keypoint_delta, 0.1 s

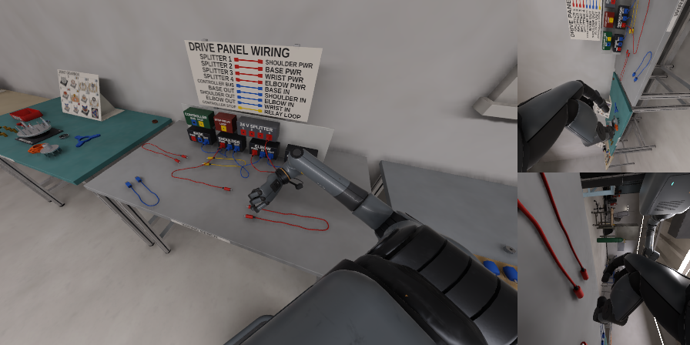R -27 542 403, -76 63 12, -30 -18 -94, 16, tips 17 24 108, 26 68 109, 6 44 75, -13 40 67. L -576 312 117, -69 64 35, -31 18 -93, 15, tips 17 -24 123, 25 -69 125, 6 -44 75, -13 -40 66. Base. Head -31 44. Camera 598, 0 70 72, 100 0 0

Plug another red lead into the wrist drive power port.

R500502501499500496502502504t500500500i500500500m500500500r500500500 L500500500498501496501499504t500500500i500500500m500500499r500500500
